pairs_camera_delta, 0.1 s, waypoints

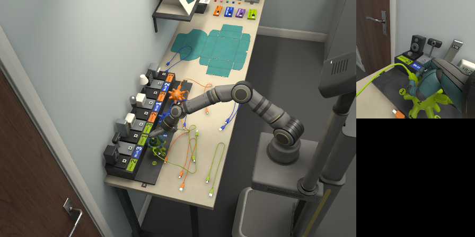R -112 147 1706, -4 95 30, -100 -6 5, 4, tips 18 28 90, 15 51 92, 5 38 52. Base. Camera 1491, -7 -64 -77

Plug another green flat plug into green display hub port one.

position x=+1 y=+0 z=+0 rotation rx=+0.0 ry=+0.6 rz=+0.0 grip=-4 thumb thumb_x=+0 thumb_y=+2 thumb_z=-1 index index_x=+0 index_y=-3 index_z=-1 middle middle_x=+0 middle_y=+0 middle_z=+0 | base forward=+0 left=+0 turn_left=+0.0
